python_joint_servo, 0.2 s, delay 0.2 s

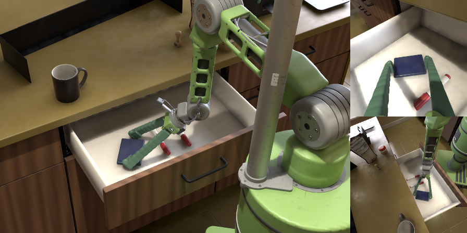R joints -45 74 104 129 43 3, 383 554 26, -5 70 -71, 100 8 0, 123. Torso joints 107. Camera -936 221 1416, 73 10 -67, 16 -99 2
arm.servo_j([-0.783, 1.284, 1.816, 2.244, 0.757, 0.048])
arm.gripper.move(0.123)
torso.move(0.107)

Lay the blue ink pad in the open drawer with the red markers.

arm.servo_j([-0.785, 1.291, 1.810, 2.247, 0.758, 0.045])
arm.gripper.move(0.113)
